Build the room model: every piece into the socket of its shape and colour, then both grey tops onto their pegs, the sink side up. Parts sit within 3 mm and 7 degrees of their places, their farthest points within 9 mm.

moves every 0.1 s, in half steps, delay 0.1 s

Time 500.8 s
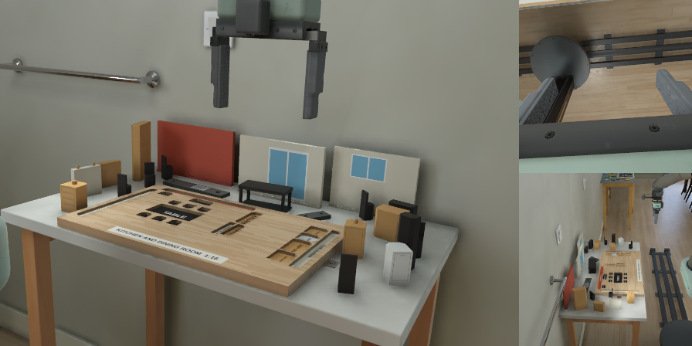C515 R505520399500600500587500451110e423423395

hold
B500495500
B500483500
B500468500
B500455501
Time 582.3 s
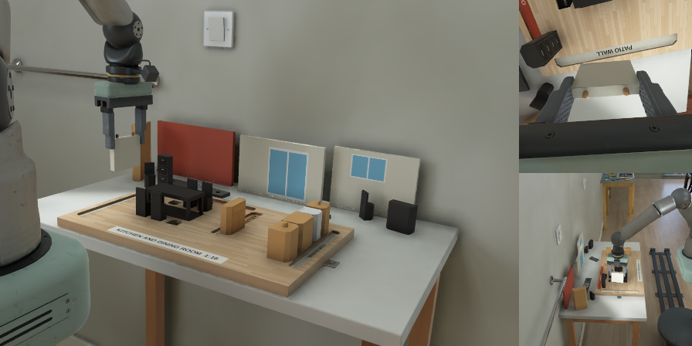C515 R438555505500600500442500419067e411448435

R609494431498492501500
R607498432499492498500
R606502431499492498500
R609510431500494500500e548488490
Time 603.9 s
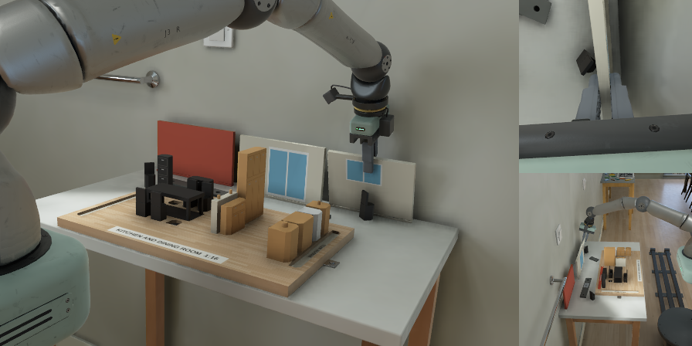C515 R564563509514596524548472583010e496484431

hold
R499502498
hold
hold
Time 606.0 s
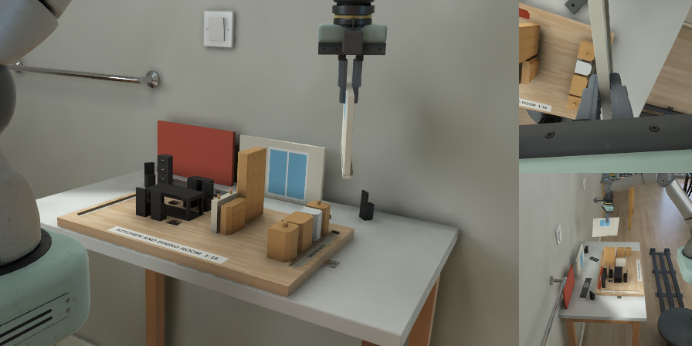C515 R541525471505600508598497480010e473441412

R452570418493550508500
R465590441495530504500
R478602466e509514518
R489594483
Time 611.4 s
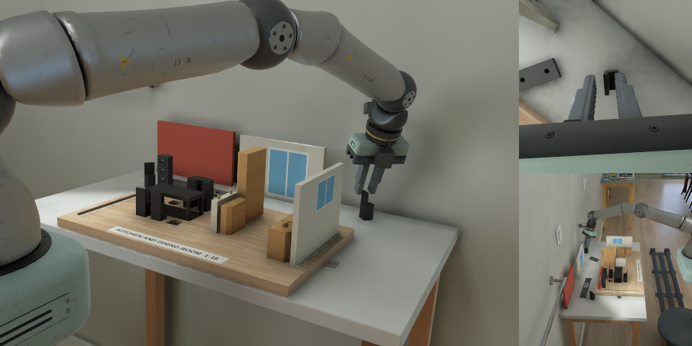C515 R562576507492594533597500524021e502497429

R500520500
hold
hold
R500500500500500500479
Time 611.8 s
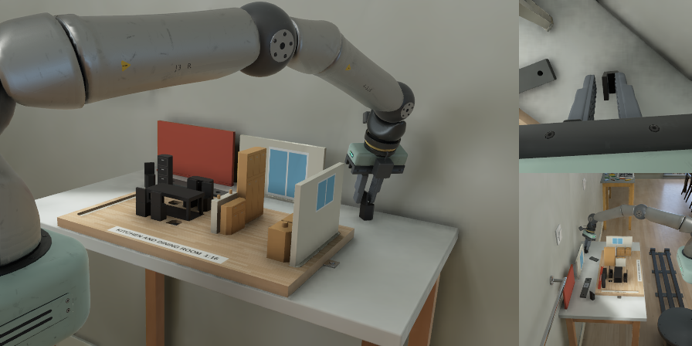C515 R562579507492594533597500523021e503499429

hold
hold
hold
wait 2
R497470500
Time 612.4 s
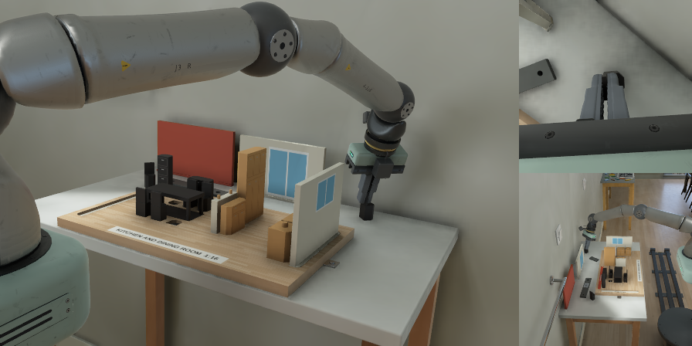C515 R562579507492594533597500523004e503499429

R493434498
R481404492
R467392488
R448390483500494500500
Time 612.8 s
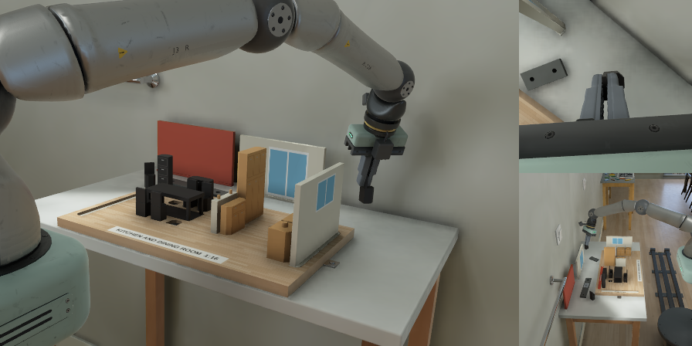C515 R560567507492594533597500523004e501488427

R427402476497486500500
R412420470497480500500e446390471
R400434468497478500500e441400468
R392448464497474500500e442410462
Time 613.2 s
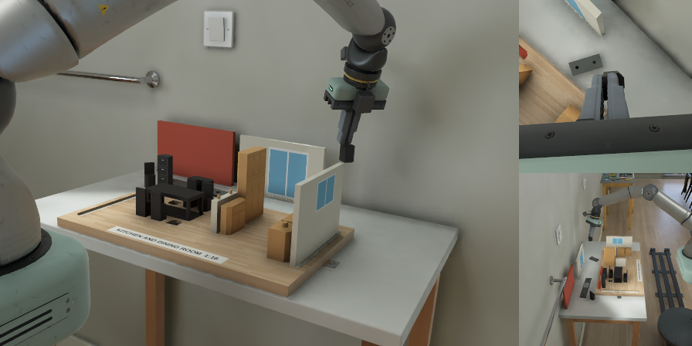C515 R545545502490594532595499532004e491463421

R385460462496470501500
R382468461497468503500
R380478463498468501500
R379486461498466501500
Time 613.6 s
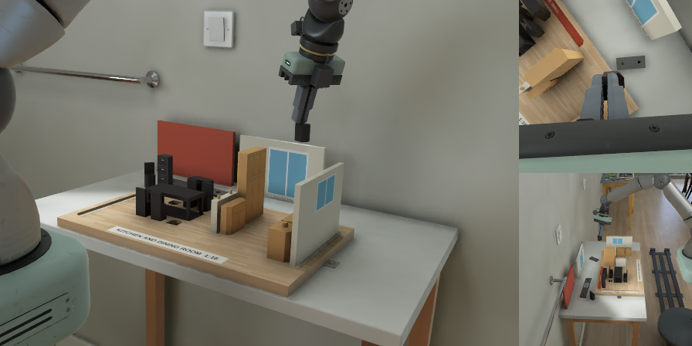C515 R520536493484595528586499551004e478444412

R378494462498466501500
R379506461500466503500
R382516461500468503500
R386534463500470503500
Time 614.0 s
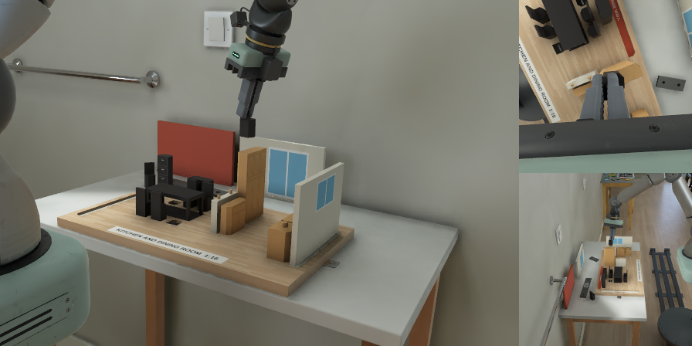C515 R493534485478595522570500571004e467434404

R393552465503474503500
R412576470503476503500
R434596478501480502500
R460612488500488503500
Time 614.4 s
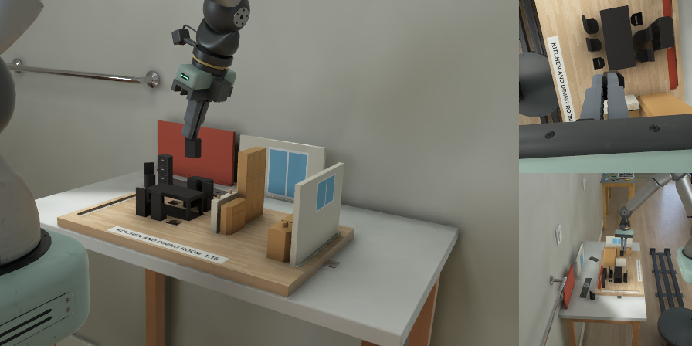C515 R470546477472594518554500584004e463431402

R479614493501494502500
R492592496
R497564497
R502532499
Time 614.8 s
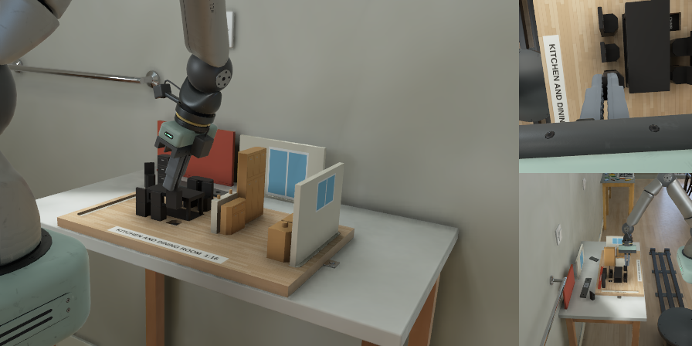C515 R464569475470594517549500587004e473441412

hold
hold
hold
R500504500
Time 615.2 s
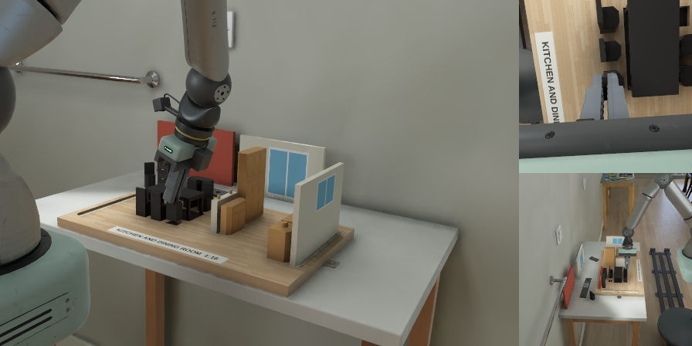C515 R464573475470594517549500587004e475444414

R499508498499500498500
R500514500
R500516500
R502512499
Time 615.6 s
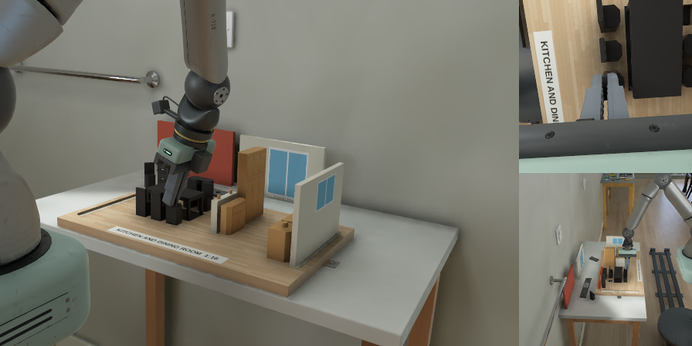C515 R464575475471594516549500587004e475445415

hold
R500500500
hold
R500500500500500500510
R500500500500500500509
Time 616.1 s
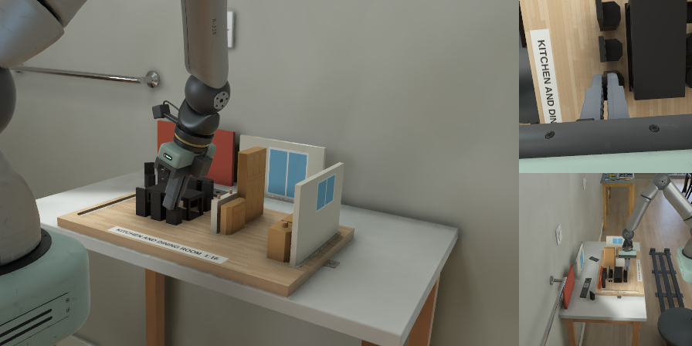C515 R464576475471594517549500587004e476445416

hold
hold
hold
hold
R500468500498502501500
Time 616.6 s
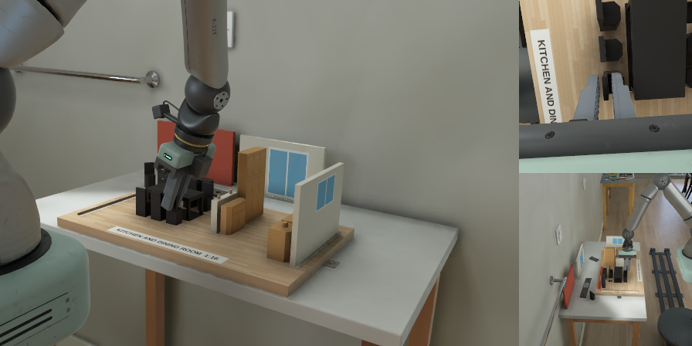C515 R464576475471594517549500587013e476445416

R498432504498506501500
R493408521490528500500
R487404541480552501500
R475426571474570500500
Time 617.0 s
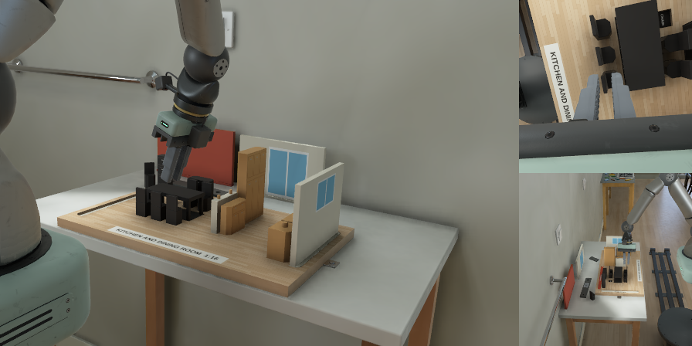C515 R463561478473595516562505578013e468438411

R469458592473578501500
R465486600474582500500
R467500596478584498503
R469508592479586496500
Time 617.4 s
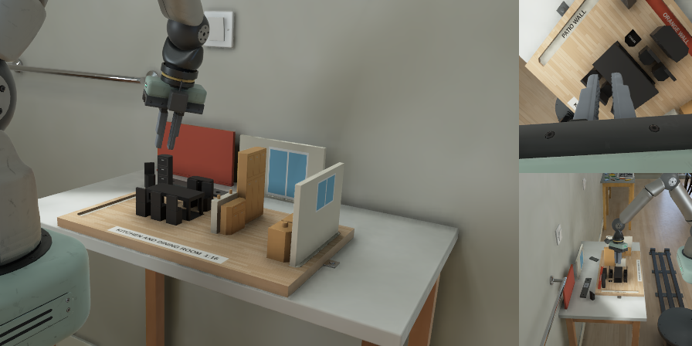C515 R456553497480597511595516528014e453438421

R472514589479586496500
R470518588482586494500
R469522589485586494500
R467526593487586493500
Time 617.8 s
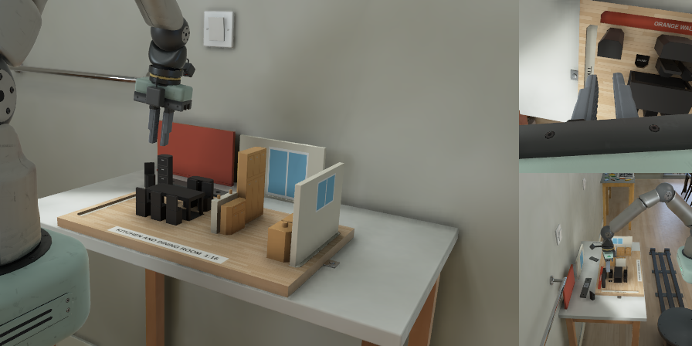C515 R450556517489599505592512462016e440448437

R468530597488584492504
R465536600492578491500
R468542597495568491500
R475546574498548494500
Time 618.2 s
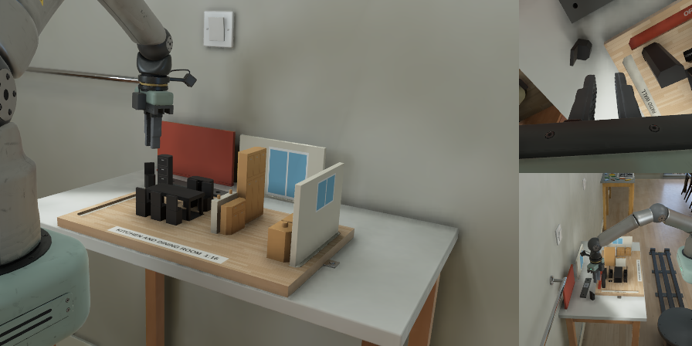C515 R442563539498600501553502415020e428469453

R485548545500528497500
R495530522500514500500
R501512507500504500500
hold
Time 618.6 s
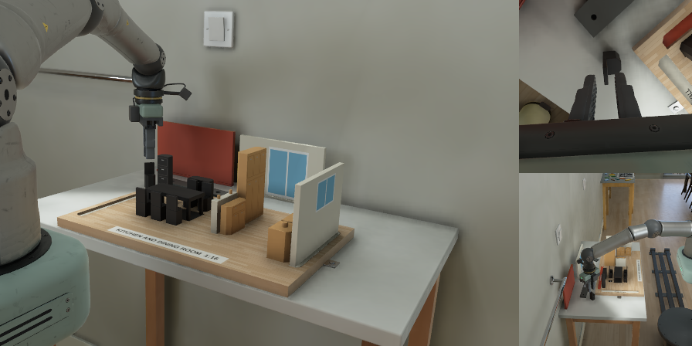C515 R439571548500600499536499407020e427489461

R500498500
hold
hold
R502514499
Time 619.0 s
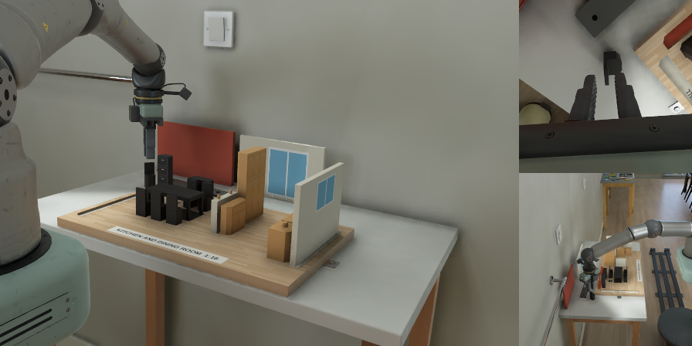C515 R439571548500600500537500407020e427489461

R501532502
R501540502500498500500
R500536500
R500522500
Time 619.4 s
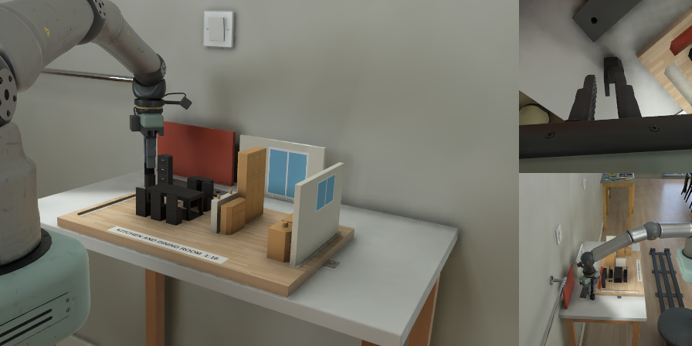C515 R439577548500600500537500407020e427492462

hold
R500500500
R500500500501500502480
hold
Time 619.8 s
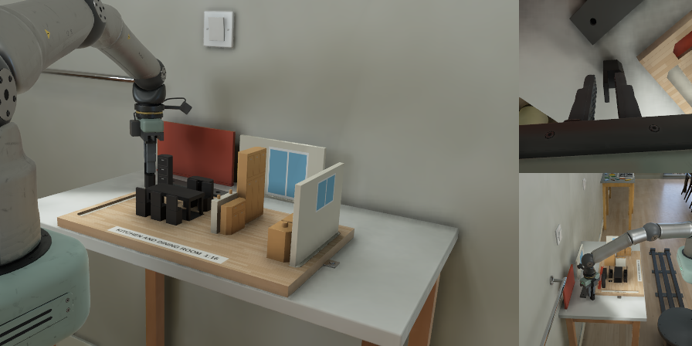C515 R439580548500600500537500407020e427494463

hold
hold
hold
hold
R500468497
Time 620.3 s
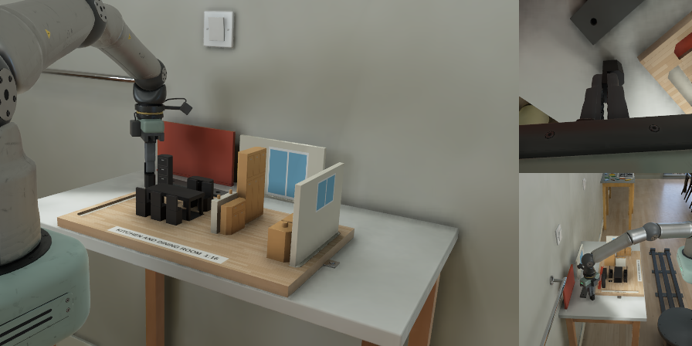C515 R439580548499600500537500407004e427494463

R502432496
R505402491500502500500
R512390480499508498500e490428475
R521386463499522498500
